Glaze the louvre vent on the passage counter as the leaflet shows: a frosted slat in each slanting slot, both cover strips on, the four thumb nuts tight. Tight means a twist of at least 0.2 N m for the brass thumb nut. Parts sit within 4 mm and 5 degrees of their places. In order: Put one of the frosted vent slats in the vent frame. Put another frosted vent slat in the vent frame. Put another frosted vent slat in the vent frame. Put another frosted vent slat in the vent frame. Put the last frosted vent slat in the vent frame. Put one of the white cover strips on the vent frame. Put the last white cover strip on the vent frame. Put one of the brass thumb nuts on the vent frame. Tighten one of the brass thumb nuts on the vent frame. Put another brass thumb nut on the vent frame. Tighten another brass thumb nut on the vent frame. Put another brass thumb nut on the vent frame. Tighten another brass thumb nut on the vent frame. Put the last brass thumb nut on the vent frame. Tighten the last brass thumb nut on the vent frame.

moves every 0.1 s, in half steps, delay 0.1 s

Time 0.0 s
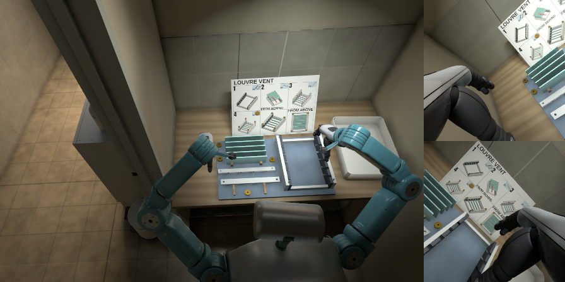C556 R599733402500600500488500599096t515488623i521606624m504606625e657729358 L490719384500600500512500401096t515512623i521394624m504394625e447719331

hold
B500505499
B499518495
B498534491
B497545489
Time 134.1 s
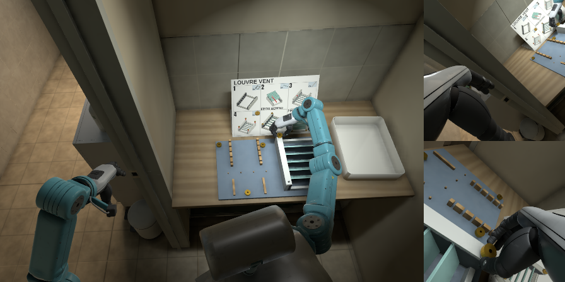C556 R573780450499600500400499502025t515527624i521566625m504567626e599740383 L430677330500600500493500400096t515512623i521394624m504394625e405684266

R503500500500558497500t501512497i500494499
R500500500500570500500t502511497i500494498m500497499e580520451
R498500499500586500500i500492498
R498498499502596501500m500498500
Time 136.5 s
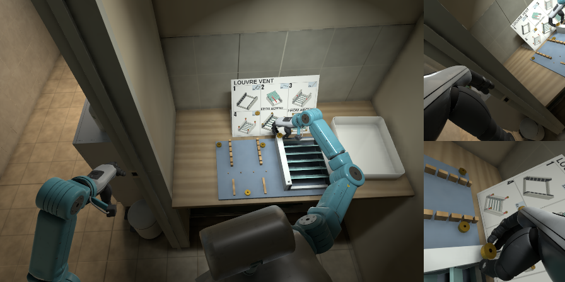C556 R573780450501600500418501557029t514525624i521569625m504568625e616743372 L430677329500600500493500400096t515512623i521394624m504394625e405684266

R498500499501430498500t501499500i500501500m500500501
R500500500501436498500t500499500i500501500m500501500
R500500500500472500500t500503500i500497500m500499500
R498500499498524499500t500502501i500497501m500496500
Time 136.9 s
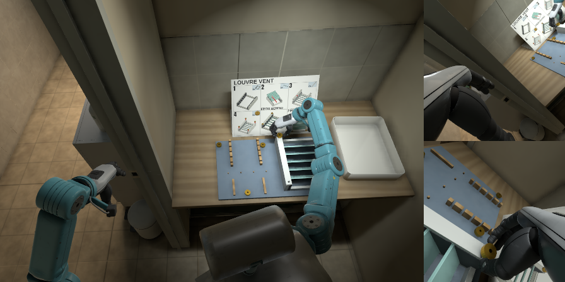C556 R573780450499600500400499501028t515525624i521568625m504567625e599739383 L430677330500600500493500400096t515512623i521394624m504394625e405684266

R503500500500556497500t500499500i500496500
R501498498500568500500t501502500i500500499m500500499
R500500500500582500500t501509498i500494498m500497499
R500500500500594500500t501513497i500492498m500497499e577488449
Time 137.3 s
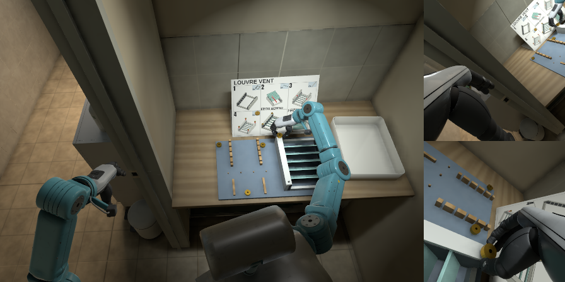C556 R573780450501600500409501541023t515527624i521566625m504565625e614744374 L430677330500600500492500400096t515512623i521394624m504394625e405684266

R498498499502598501500
R498500499500598503500e534488475
R497500500500600503500t502510498m500497499
R499500502502604501500t503510498i499493498
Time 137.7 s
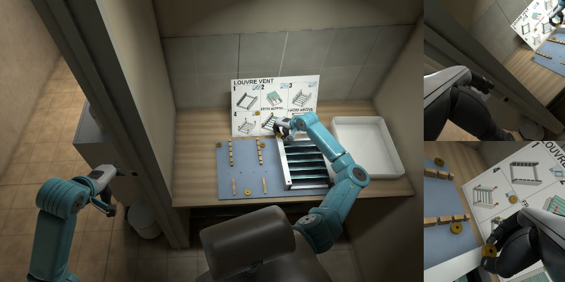C556 R573780450501600500450501587019t514530624i522564625m504563625e622742368 L430677329500600500492500400096t515512623i521394624m504394625e405684266

R499500502500608500500
R500500503500612500500
R500500503500614500500t503508498i499495498m501498499
R500500503500614500500t503507499i499496499
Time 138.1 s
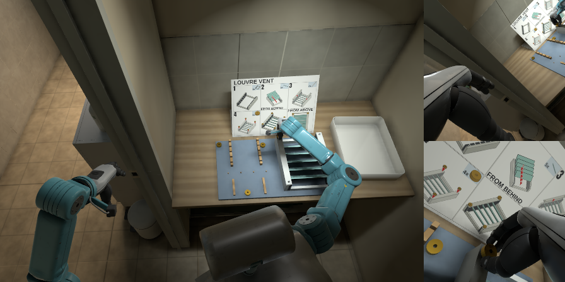C556 R573780450500600500525500597019t514530624i521564625m504563625e615747372 L430677329500600500493500400096t515512623i521394624m504394625e405684266

R500498500500584497500t503506499m500499500
R498498499500540497500
Ri500497499
Rt502505498
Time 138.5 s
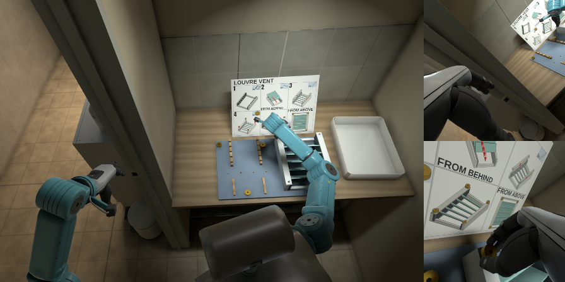C556 R573780450500600501574500567020t515529624i521564625m504563625e600751379 L429677330500600500493500400096t515512623i521394624m504394625e405684266

R500500500t501503499i500498500m501500500
R500500500500472500500t500501500i500499500m501500500
R500500500500428500500t500500501i499500500m499500500
R501500498500398500500t500499500i500501500m499501500
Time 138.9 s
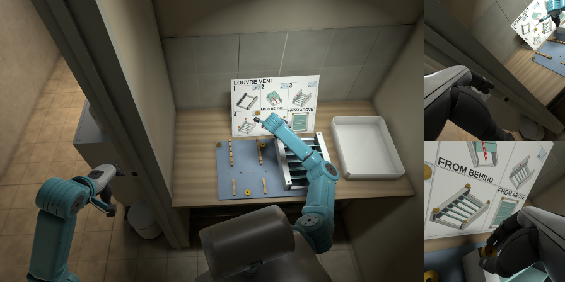C556 R573780450500600500569500572021t516529624i521565625m504564625e602751378 L429677330500600500492500400096t515512623i521394624m504394625e405684266

R501502498498390499500t499499500i500502500m500502500e587460459
R500500500499390502500t499498500i500502500m500503500
R500498500499390502500t500497500i500503500m500504500
R500498500500394503500i500501500
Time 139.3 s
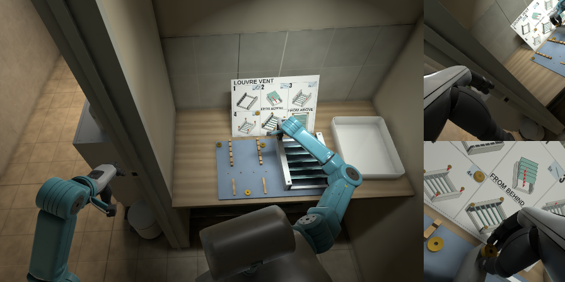C556 R573780450501600499490501599025t516527625i521567625m504566625e621743369 L430677329500600500492500400096t515512623i521394624m504394625e405684266

R502500501500400503500t500498500i500501500
R503500502500402503500
R502500501499402502500m501501500
R500500500500402500500t499504500i500497500m501497500
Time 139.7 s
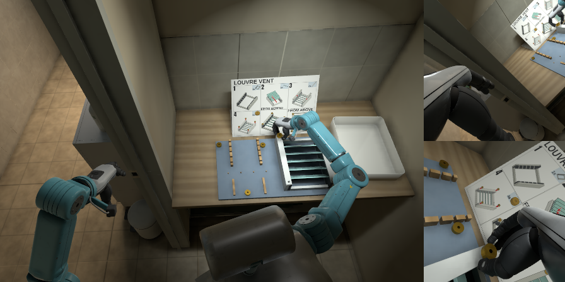C556 R573780450500600500426500567029t516524625i521568625m503568625e617743372 L430677329500600500492500400096t515512623i521394624m504394625e405684266

R499500502500412500500t500506499m501499500
R499500502500424500500t500504500m500498500
R500500500501432498500t500504499
R498500499501468498500t500508498i500495499m500497499
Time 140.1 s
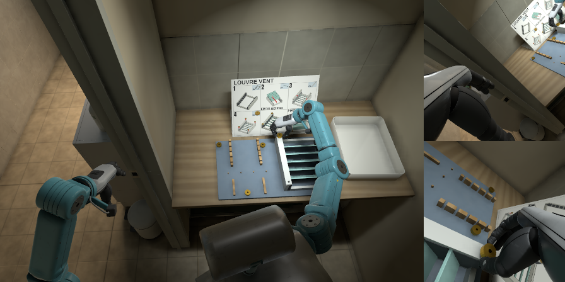C556 R573780450499600499402499518024t516528625i521566626m504567625e604742380 L430677330500600500493500400096t515512623i521394624m504394625e405684266

R498500499500518497500t500512497i500493498m500496499
R503502500500552497500t500513497i500493498
R500500500501566498500t501513497e583522451
R500500500501582498500i500492498m500498499
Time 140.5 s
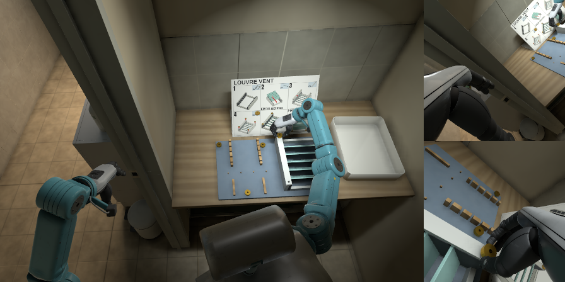C556 R573780450500600500404500526019t514530624i521564625m504564625e609743377 L430677329500600500492500400096t515512623i521394624m504394625e405684266

R500500500500594500500t502510497i500494498
R500500500500598503500t502509498i499495499m500499500
R497500500500598503500t503507498e531500473
R497500500500600503500i499496499
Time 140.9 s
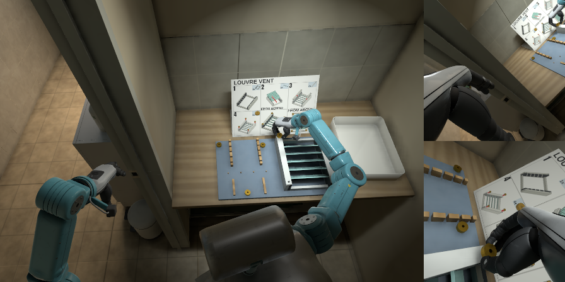C556 R573780450501600500441501581019t514530624i521565625m504564625e621742368 L430677329500600500492500400096t515512623i521394624m504394625e405684266

R499500502500604500500t503506499e485524504
R499500502500608500500t503505499i500497499m500500499
R499500502500612500500t502505499i500496499
R500500503500612500500t501503499i500498499m501500500
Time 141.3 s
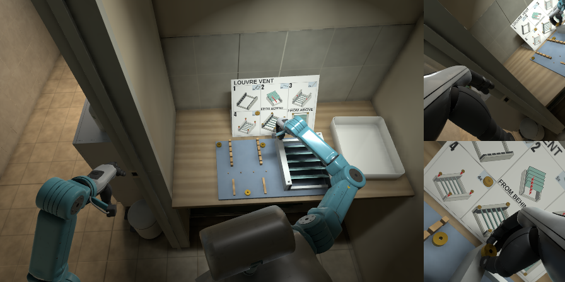C556 R573780450500600500513500599020t515529624i521564625m504564624e614748372 L430677330500600500493500400096t515512623i521394624m504394625e405684266

R502500501500614500500t499500500i500501500m500500501
R500500500498566499500t500499500i500502500m500501501
R498500499500478497500i500503500m499502500
R501502498498412499500t501498500i500503501m500503500
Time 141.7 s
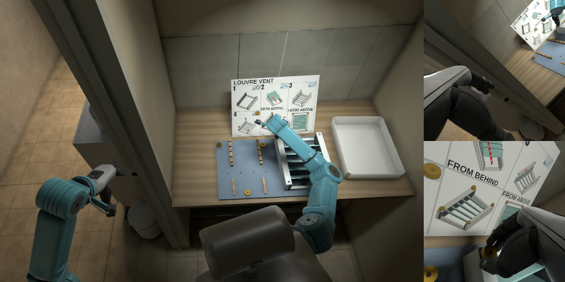C556 R572780450499600501566500575022t514528625i521565625m504564625e603752377 L429677330500600500493500400096t515512623i521394624m504394625e405684266

R502502497498390499500t500498500m500503500
R501500498498388499500t500498499i500502500
R498500499499390502500t500498500
R500498500499394502500t500499500m500501500e533464484
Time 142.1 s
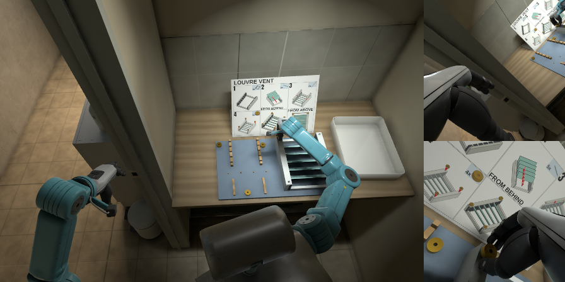C556 R573781450501600500492500600028t515525624i521568626m504568625e620745369 L430677330500600500492500400096t515512623i521394624m504394625e405684266

R502498501500398503500m500501500
R503498502500402503500
R502500501499402502500
R502500501500402500500t500503500i500499500m500498500
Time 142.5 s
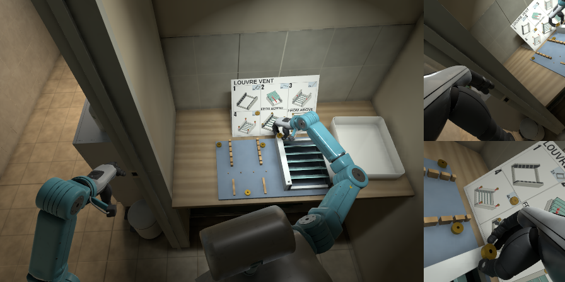C556 R573781450501600500433501574029t515525624i521569625m504568625e620743370 L430677329500600500492500400096t515512623i521394624m504394625e405684266

R499500502502412501500m500499500
R497500500500424500500t500507499i500497500m500498500
R500500500501432498500t500502500m500498500
R498498499501460498500t500503499m500499500
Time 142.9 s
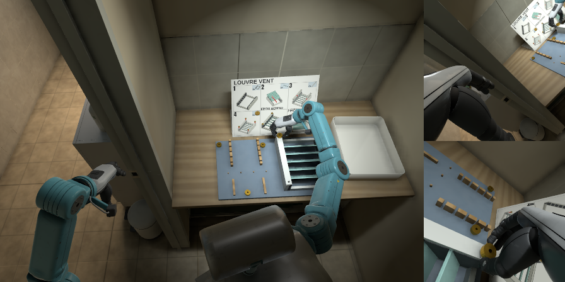C556 R573781450499600500402499519025t515528624i521567625m504567625e605742380 L430677330500600500493500400096t515512623i521394624m504394625e405684266

R498498499500510497500t500507498i500497499m500498499
R502500501500548497500t500512497i499495498m500497499
R503500500500564500500
R500498500500578500500i499494499
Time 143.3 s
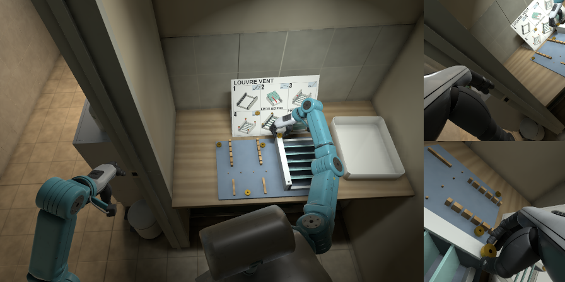C556 R573781450501600500403501524020t515530624i521565625m504564624e608744377 L430677330500600500492500400096t515512623i521394624m504394625e405684266

R497498500500592500500t502509498m500498500e580496448
R497498500502598501500
R497500500500598503500t502511497i500493498
R497500500500598503500i500492498m500498499e515500486
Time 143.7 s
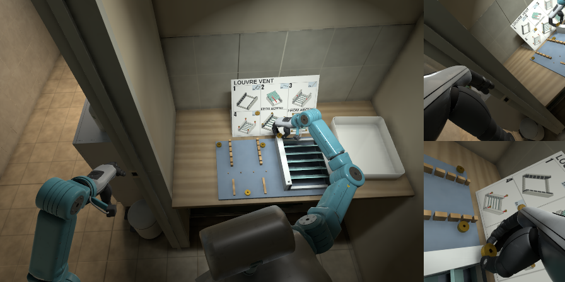C556 R573781450501600500438501579019t515530624i521565625m504563625e621742369 L430677329500600500492500400096t515512623i521394624m504394625e405684266

R497500500500602503500
R499500502500608500500
R499500502500610500500
R500500503500612500500t502510498i499494499
